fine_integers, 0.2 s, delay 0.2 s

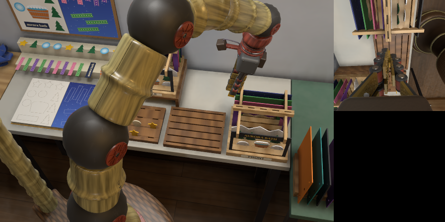R 586 56 239, -11 15 -98, -83 -56 1, 2. Base. Camera -62 -368 1172, 39 45 -81, 70 -71 -6
58565,5620,23854,-26932,14341,2523,219,0,0,0

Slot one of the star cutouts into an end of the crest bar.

62530,-569,21466,-26877,14397,2658,0,23,13,-1
